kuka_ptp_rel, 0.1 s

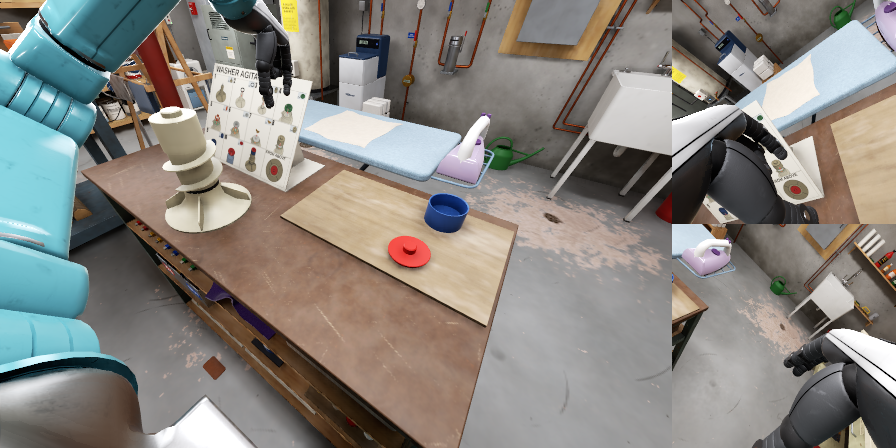R joints 153 65 -76 98 100 -115 35, 397 -368 421, 0 0 -100, 100 0 0, 96, tips 15 -12 123, 21 106 124, 4 106 125. L joints 125 64 -75 94 75 -99 43, 545 408 297, 0 0 -100, -95 -32 0, 38, tips 15 -10 125, 15 -84 125, 7 -44 74. Torso joints 208. Base. Head 33 42. Camera 181 45 428, 62 41 -67, 55 -84 0

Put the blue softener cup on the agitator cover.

R: PTP_REL {A1 0.00, A2 0.06, A3 0.01, A4 0.00, A5 0.00, A6 0.00, A7 -0.06}
L: PTP_REL {A1 -1.82, A2 -2.21, A3 -0.34, A4 0.55, A5 -0.89, A6 1.46, A7 2.10}
L: GRIP(60.7)
L: SET_thumb({thumb_x 0.0, thumb_y 5.6, thumb_z -0.4})
L: SET_index({index_x 0.0, index_y -5.5, index_z -0.4})
